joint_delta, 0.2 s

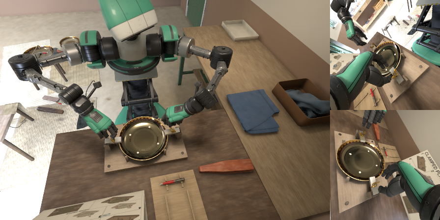R joints 122 63 -96 113 98 -58 3, 528 -147 143, 0 0 -100, 67 74 0, 30, tips 15 24 125, 24 69 126, 6 69 126, -10 40 66, -21 39 60. L joints 114 49 -90 88 129 -81 -67, 527 143 142, 1 0 -100, 26 96 0, 29, tips 16 -25 125, 24 -69 125, 6 -69 125, -10 -40 66, -22 -39 59. Torso joints 141. Base. Camera 934 12 796, -59 13 -80, 18 98 2

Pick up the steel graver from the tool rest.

R500498500500499500502499t500500500i500500500m500500500r500500500l501500499 L499501500499500500499499t500500500i500500500m500500500r500500500l500500500 B500506487
